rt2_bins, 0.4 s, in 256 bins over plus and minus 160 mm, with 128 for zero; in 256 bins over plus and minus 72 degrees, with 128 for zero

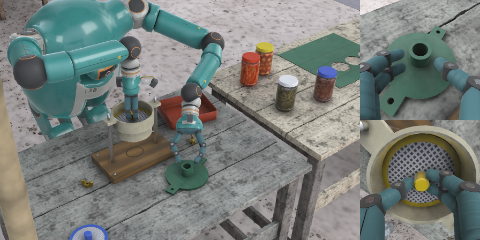R 428 -81 186, 0 0 -100, 72 -70 1, 16, tips 0 -17 145, 12 16 147, -12 16 147. L 600 0 49, 54 -62 -57, -76 -65 0, 42, tips 0 30 146, 12 -30 147, -12 -29 147. Base. Camera 1465 -918 1110, -57 58 -58, 71 71 1

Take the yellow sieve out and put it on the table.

0 128 128 128 128 128 128 255 128 130 127 128 126 127 128 126 127 117 141 171 142 141 130 165 128 128 128 128 128 128 128 128 128 128 128 128
